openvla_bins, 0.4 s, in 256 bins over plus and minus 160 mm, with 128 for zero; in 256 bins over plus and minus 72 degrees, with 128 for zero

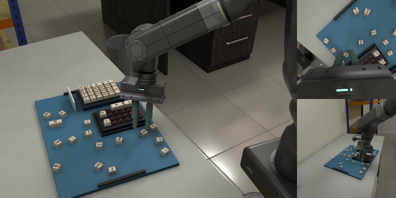R -18 66 948, -5 92 38, -98 -13 17, 23. Base. Camera 685, -1 -80 -60

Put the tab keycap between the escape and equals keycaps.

162 144 117 128 100 107 53 128 128 128
